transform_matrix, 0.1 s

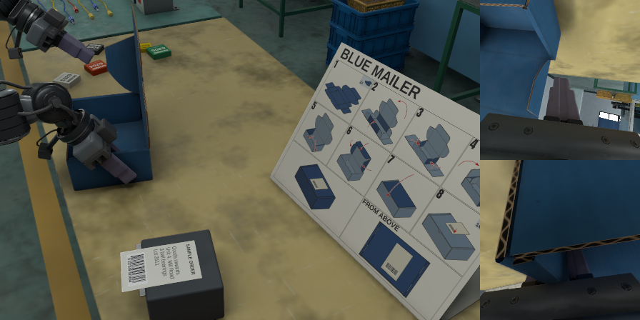R 627 -120 880, 56 2 -83, -3 100 0, 23. L 561 157 1008, 78 -22 -59, 23 97 -5, 0. Base. Camera 691 -920 1489, 16 78 -60, 98 -20 0
right matrix: -0.830 -0.031 0.556 0.627 -0.026 1.000 0.017 -0.120 -0.556 0.000 -0.831 0.880; gripper: 0.023
left matrix: -0.586 0.233 0.776 0.561 0.099 0.971 -0.217 0.157 -0.804 -0.050 -0.592 1.008; gripper: 0.000
base: 0.000 0.000 0.000

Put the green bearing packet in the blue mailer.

right matrix: -0.814 -0.049 0.578 0.623 -0.038 0.999 0.030 -0.121 -0.579 0.002 -0.815 0.909
left matrix: -0.628 0.137 0.766 0.566 0.041 0.989 -0.143 0.209 -0.777 -0.058 -0.626 0.999; gripper: 0.040
